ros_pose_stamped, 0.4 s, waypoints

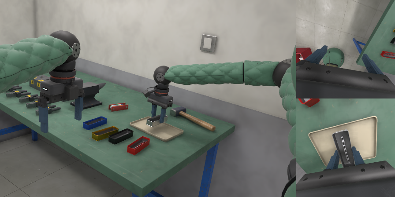R 718 -699 55, 0 0 -100, 99 -14 0, 39. L 727 -138 211, 0 0 -100, 0 -100 0, 110. Camera 171 356 540, 48 -82 -31, -84 -53 11
right_pose: {position: {x: 0.7179, y: -0.6988, z: 0.0554}, orientation: {x: 0.755, y: 0.656, z: 0.002, w: 0.001}}
right_gripper: {position: 0.0388}
left_pose: {position: {x: 0.7270, y: -0.1376, z: 0.2114}, orientation: {x: -1.000, y: 0.000, z: 0.001, w: 0.001}}
left_gripper: {position: 0.1100}

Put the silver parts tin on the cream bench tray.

right_pose: {position: {x: 0.7176, y: -0.6991, z: 0.0254}, orientation: {x: 0.755, y: 0.656, z: 0.002, w: 0.000}}
right_gripper: {position: 0.0000}
left_pose: {position: {x: 0.7274, y: -0.1378, z: 0.2111}, orientation: {x: -1.000, y: 0.000, z: 0.000, w: 0.001}}
